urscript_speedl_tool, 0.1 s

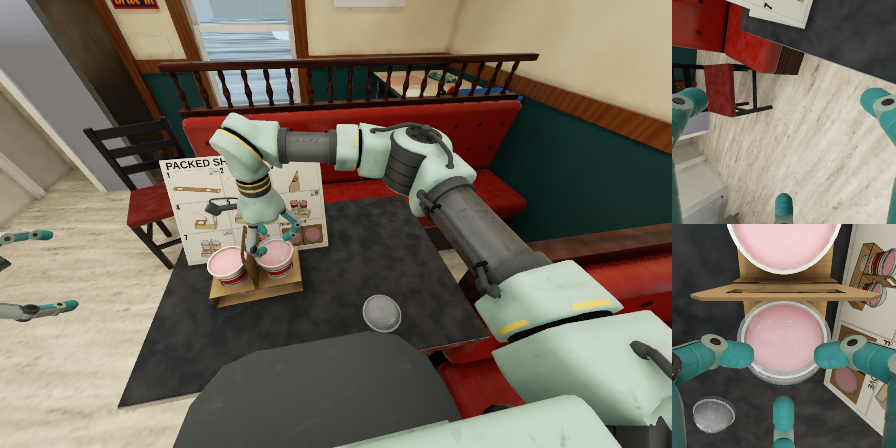R -151 403 348, 0 100 -1, 30 1 95, 51, tips 0 -34 135, 29 17 135, -29 17 135. L -513 333 200, -11 77 63, 80 44 -40, 132, tips 0 74 146, 64 -37 147, -64 -37 147. Base. Camera 563, 0 71 71, 100 0 0

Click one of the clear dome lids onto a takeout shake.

speedl(in_tool([0.003, -0.001, 0.053, 0.00, 0.00, 0.00]), a=5) # right
rq_move(162) # right
set_thumb([0.000, 0.000, 0.000]) # right
set_index([0.000, 0.000, 0.000]) # right
set_middle([0.000, 0.000, 0.000]) # right
speedl(in_tool([0.000, 0.000, 0.000, 0.00, 0.00, 0.00]), a=5) # left
rq_move(17) # left
set_thumb([0.000, 0.000, 0.000]) # left
set_index([0.000, 0.000, 0.000]) # left
set_middle([0.000, 0.000, 0.000]) # left
set_base([0.000, 0.000, 0.00])
